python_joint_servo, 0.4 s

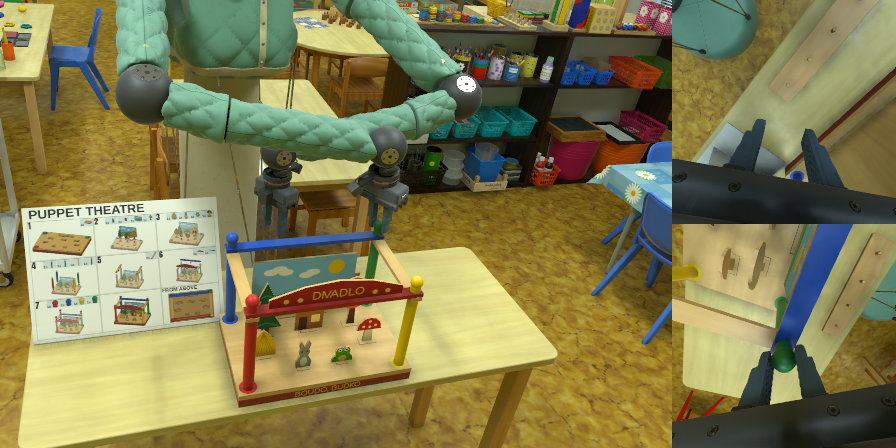R joints 72 10 -93 85 -103 78 136, 727 201 269, -6 11 -99, -86 -51 0, 26. L joints 63 30 -99 114 59 -80 24, 558 -2 182, 0 0 -100, 90 43 0, 43. Torso joints 911. Camera 1790 -391 1006, -77 35 -53, 35 93 11
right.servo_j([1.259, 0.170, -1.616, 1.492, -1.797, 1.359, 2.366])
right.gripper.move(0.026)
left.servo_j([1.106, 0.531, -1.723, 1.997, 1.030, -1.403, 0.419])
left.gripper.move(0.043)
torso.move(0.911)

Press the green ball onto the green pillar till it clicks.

right.servo_j([1.257, 0.168, -1.618, 1.490, -1.799, 1.356, 2.365])
right.gripper.move(0.000)
